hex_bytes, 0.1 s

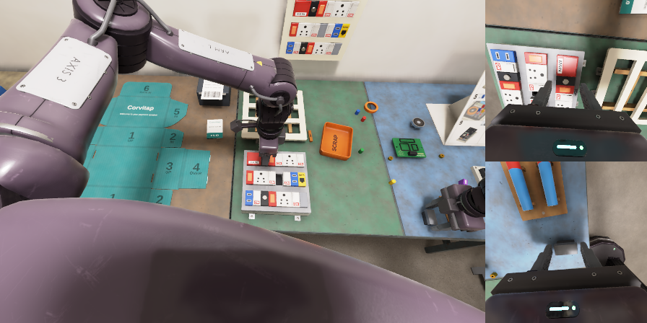R 559 680 167, 0 100 0, -12 0 -99, 56. L 68 623 351, 0 100 0, 5 0 100, 56. Base. Camera 713, 0 89 46, 100 0 0

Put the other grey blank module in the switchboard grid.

7FA8048037FC7FB800DBA8008008008008008007E8800800800
